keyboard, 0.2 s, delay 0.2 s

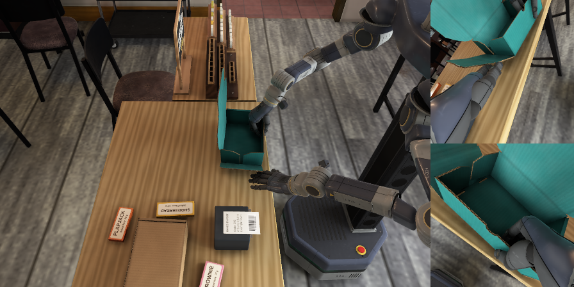R 193 1016 920, 23 96 -18, -97 21 -15, 0, tips 17 41 123, 21 54 126, 3 51 123, -12 47 121, -28 50 109. L 220 997 617, 1 100 0, 73 -1 -68, 30, tips 55 -104 74, 27 -144 96, 5 -154 102, -18 -144 98, -39 -121 88. Base. Camera 1843, 0 76 65, 100 0 0

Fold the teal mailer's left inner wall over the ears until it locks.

L> a12 r12 w2 e8 index 0 1 1
